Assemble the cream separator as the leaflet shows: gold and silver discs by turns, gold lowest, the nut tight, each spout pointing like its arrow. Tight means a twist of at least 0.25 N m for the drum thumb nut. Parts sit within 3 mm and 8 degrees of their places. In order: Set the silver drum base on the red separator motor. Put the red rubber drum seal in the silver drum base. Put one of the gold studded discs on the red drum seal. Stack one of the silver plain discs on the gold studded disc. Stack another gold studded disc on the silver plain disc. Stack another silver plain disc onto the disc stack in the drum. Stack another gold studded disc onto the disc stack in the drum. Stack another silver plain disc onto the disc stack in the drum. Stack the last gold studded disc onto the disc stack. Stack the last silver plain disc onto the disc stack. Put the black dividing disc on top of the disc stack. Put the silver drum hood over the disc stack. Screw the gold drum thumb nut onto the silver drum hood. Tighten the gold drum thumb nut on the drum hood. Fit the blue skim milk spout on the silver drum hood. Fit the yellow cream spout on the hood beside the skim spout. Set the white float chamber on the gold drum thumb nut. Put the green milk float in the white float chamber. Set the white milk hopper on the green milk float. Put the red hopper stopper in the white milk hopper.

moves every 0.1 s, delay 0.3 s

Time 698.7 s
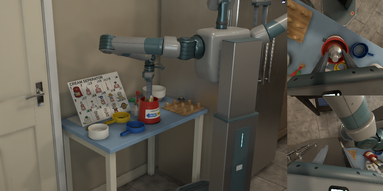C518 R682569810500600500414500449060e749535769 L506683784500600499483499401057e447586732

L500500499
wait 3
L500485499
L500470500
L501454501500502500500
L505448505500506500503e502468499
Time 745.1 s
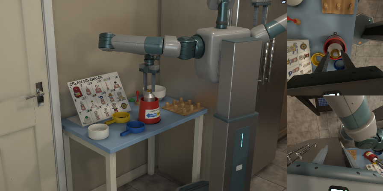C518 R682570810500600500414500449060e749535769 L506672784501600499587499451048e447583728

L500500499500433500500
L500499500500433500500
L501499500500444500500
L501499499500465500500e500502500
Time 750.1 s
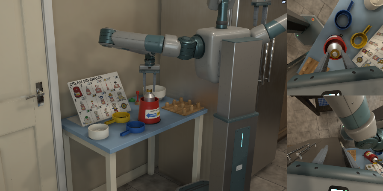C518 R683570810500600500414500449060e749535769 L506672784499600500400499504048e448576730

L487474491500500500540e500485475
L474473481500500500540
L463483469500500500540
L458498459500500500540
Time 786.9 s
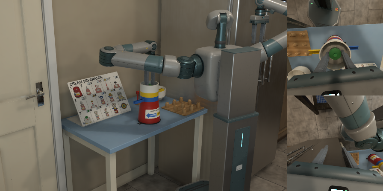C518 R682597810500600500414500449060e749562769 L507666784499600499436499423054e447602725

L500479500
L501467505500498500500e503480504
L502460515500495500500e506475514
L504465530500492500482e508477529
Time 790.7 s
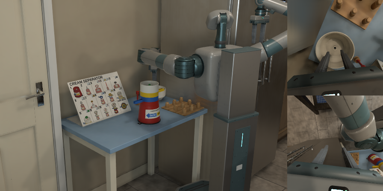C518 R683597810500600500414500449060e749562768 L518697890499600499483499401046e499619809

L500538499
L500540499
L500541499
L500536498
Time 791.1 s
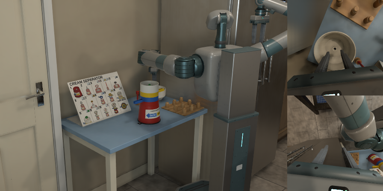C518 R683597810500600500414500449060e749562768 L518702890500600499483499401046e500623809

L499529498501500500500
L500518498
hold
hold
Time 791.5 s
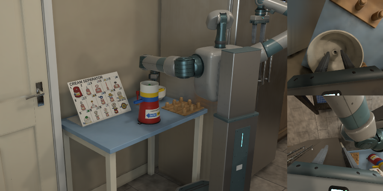C518 R683597810500600500414500449060e749562768 L518716890500600498483498401046e503631809

L500500499500500500471
hold
hold
hold
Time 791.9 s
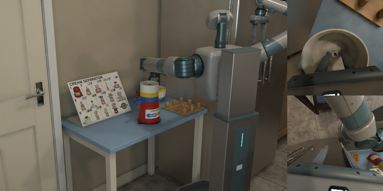C518 R683597810500600500414500449060e749562768 L518721890500600499483499401046e503634809

L500497498
L500489498
L500477497
L499460494
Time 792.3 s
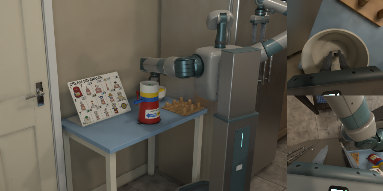C518 R683597810500600500414500449060e749562768 L518721890500600499483499401025e503634809

L498445489
L497437481
L497434473
L496436464
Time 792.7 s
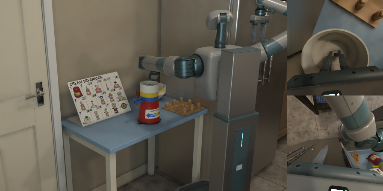C518 R683597810500600500414500449060e749562768 L518711889499600499483499401025e499627808

L495438458e464460473
L494442452e463462468
L494446448e464465465
L494450444e464469461
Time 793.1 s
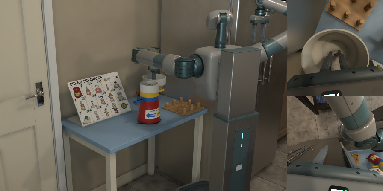C518 R683597810500600500414500449060e749562768 L517690879499600500483500401025e487614800

L494453442e466472459
L493456439e468474458
L493458437e470476456
L493461436e472478455
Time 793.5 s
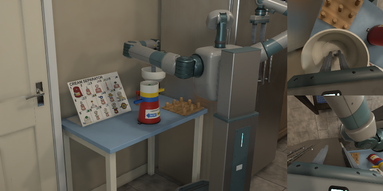C518 R683597810500600500414500449060e749562768 L515675864499600500483500401025e477605791

L493464434e473480452
L492467433
L493470432
L492472431
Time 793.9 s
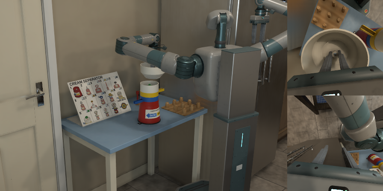C518 R683597810500600500414500449060e749563768 L513661844499600500483500401025e466596776

L492475430
L492478429e481492443
L492482428e483493440
L493488427
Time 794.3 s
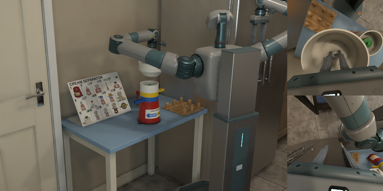C518 R683597810500600500414500449060e749562769 L510652822499600500483500401025e458591759

L493496429
L494508440
L495517456
L498516474
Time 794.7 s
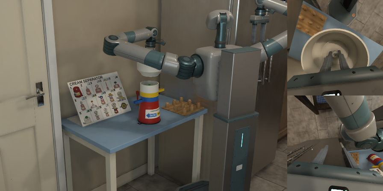C518 R683597809500600500414500449060e749562769 L508646798499600500483500401025e452589739

hold
hold
L501500498
hold
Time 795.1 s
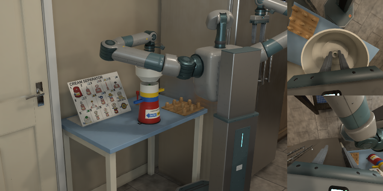C518 R682597809500600500414500449060e749562769 L506651784500600499483499401025e449593724

hold
L500506499
L500512500
L500516500
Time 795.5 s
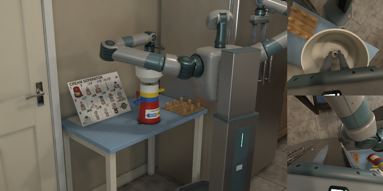C518 R682597810500600500414500449060e749562769 L506652784500600499483499401025e449594724

L500514499
L501509499
hold
L501501499
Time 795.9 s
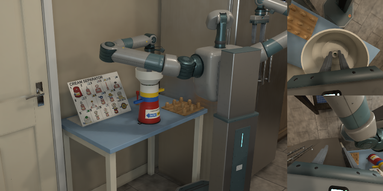C518 R682597810500600500414500449060e749562769 L506656784500600499483499401025e448596724

hold
hold
L500500499500500500517
hold
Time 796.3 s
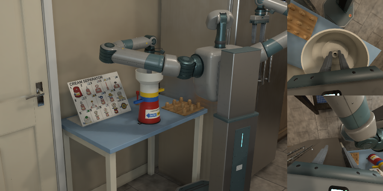C518 R682597809500600500414500449060e749562769 L506657784500600499483499401025e448597724

hold
hold
L500492499e501493499
L500479499e503486499
L501462499e504479499
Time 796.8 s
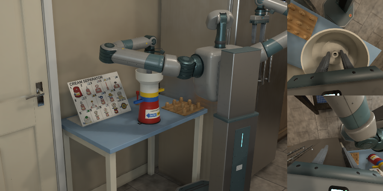C518 R682597810500600500414500449060e749562769 L506658784500600499483499401042e448597724

L501447499e506474499
L500441503500499500500e507471502
L498444509500496500500
L495455522499493500503
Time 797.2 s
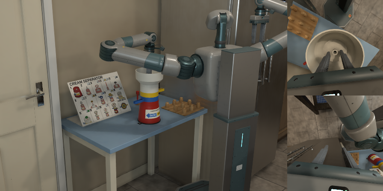C518 R682597810500600500414500449060e749562769 L506650784500600499483499401042e449594723

L490469540499489500500
L486483555500488500500e509489539
L483495563500488500500e510493543
L482504566501489501500e510497543
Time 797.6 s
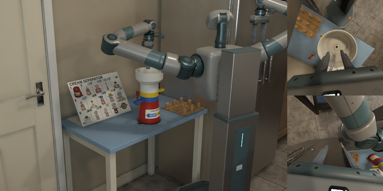C518 R683597809500600500414500449060e749562769 L505633788500600499488499401045e451585725

L483510566501489501500e511501545
L483517565501490501500e511506545
L483523563501491501500e512510545
L483529561501491501500e512514544
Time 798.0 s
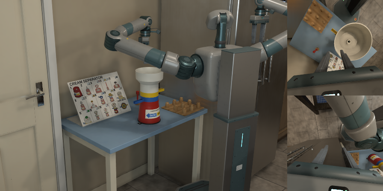C518 R682597810500600500414500449060e749562769 L499631809501600498502498400045e454582739

L484535559501491501500e512517542
L485540556502491501500e512520540
L485545552502492501500e512523538
L486550547502492501500e511527534
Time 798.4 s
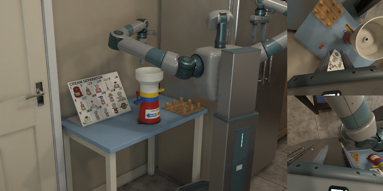C518 R683597810500600500414500449060e749562769 L493640833501600498514498401045e459586758

L488555542501492501500e511529531
L490559537501493501500e511530529
L491563531501493501500
L493565525502493501500
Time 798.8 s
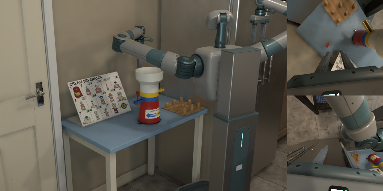C518 R683597810500600500414500449060e749562768 L489653848501600498523498403045e462591767

L494568518502493500500
L496565512501495500500
L497558507
L499542503501499501500
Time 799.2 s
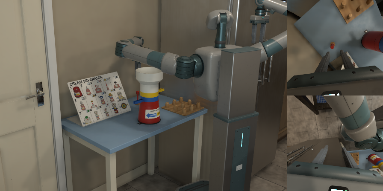C518 R683597810500600500414500449060e749562768 L486674859500600498531498405045e466602777

L500524500
hold
hold
hold
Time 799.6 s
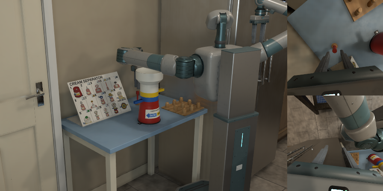C518 R683597810500600500414500449060e749562768 L486692862500600498534498406045e467613780

hold
L500510500
L500520501
L501527501
L500525500
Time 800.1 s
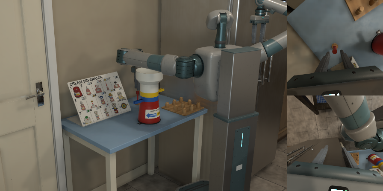C518 R683597810500600500414500449060e749562768 L486693862500600499534499406045e467614780

L500517499
hold
L500502499
L500500499500500500472
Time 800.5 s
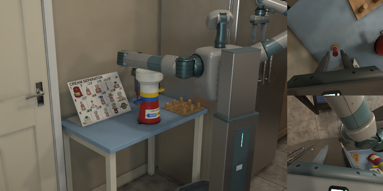C518 R683597810500600500414500449060e749562768 L486701862500600499534499406045e468618781

hold
hold
hold
L500498498
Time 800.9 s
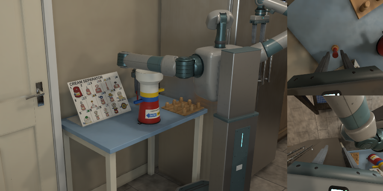C518 R683597810500600500414500449060e749562768 L486703862500600499534499406037e468619781

L500490498
L500479498
L500461498
L500446497
L501434494e497464493
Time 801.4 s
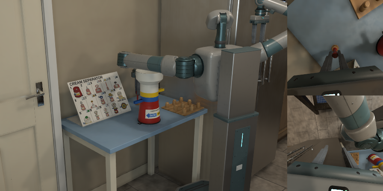C518 R683597810500600500414500449060e749562768 L486703862500600499534499406023e468619781

L502429491e498461493
L503427487e498460491
L505427483e497461486
L506428478e496463483
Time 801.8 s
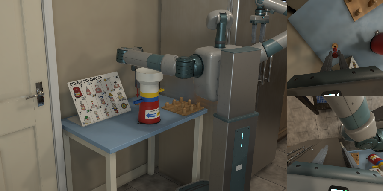C518 R683597810500600500414500449060e749562768 L486687861500600499534499406023e467611779

L507430474e496464481
L507433469e495465477
L508435465
L510438460
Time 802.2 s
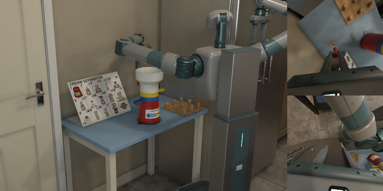C518 R683597810500600500414500449060e749562768 L488660856500600500534500406023e465594773

L511441456
L513444451
L513448447
L514452443e495470459
